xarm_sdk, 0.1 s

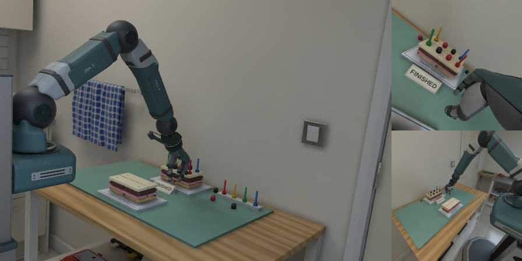R 635 -4 91, -12 7 -99, 98 -13 -12, 18, tips 16 23 124, 16 68 125, 6 43 74. Base. Camera -469 -996 572, 76 63 -19, 65 -75 10
arm.set_servo_cartesian([635.3, -4.0, 91.1, -172.8, -3.1, 82.4])
arm.set_gripper_position(160)
arm.move_thumb(15.7, 22.8, 124.2)
arm.move_index(15.5, 68.3, 125.3)
arm.move_middle(6.5, 43.3, 73.7)
base.move(0.0, 0.0, 0.0)

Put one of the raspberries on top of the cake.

arm.set_servo_cartesian([673.8, -40.5, 79.9, -175.8, -1.9, 81.5])
arm.set_gripper_position(154)
arm.move_thumb(14.7, 23.2, 124.4)
arm.move_index(14.5, 69.3, 125.3)
arm.move_middle(6.5, 43.3, 74.8)
